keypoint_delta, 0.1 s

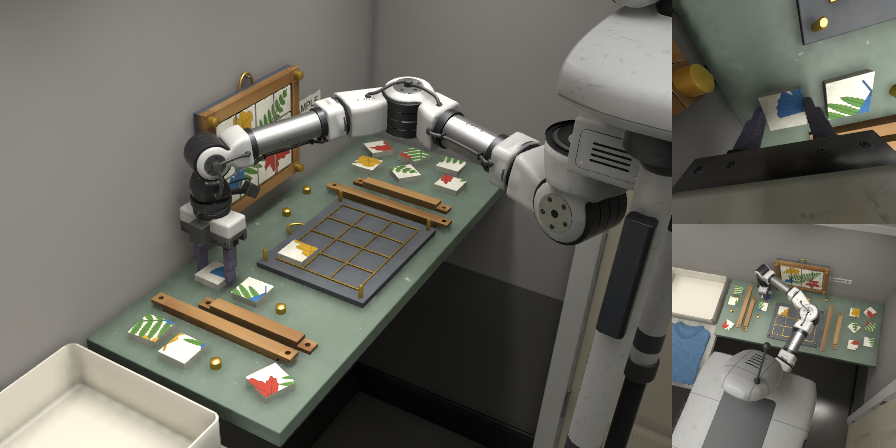R -199 806 1142, 0 100 -1, 83 -1 -55, 53. Base. Camera 827, 1 53 85, 100 -2 0

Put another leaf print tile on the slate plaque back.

R506476500507500492493500507 B500500500
